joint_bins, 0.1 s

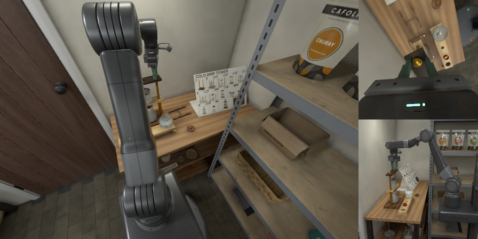R joints 16 38 58 0 84 97, 600 -220 1062, 1 0 -100, -92 39 -1, 38. Torso joints 417. Base. Camera -96 -35 1458, 62 -29 -73, -43 -90 0

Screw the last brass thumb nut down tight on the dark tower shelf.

128 128 128 128 128 87 87 128 128 128 128
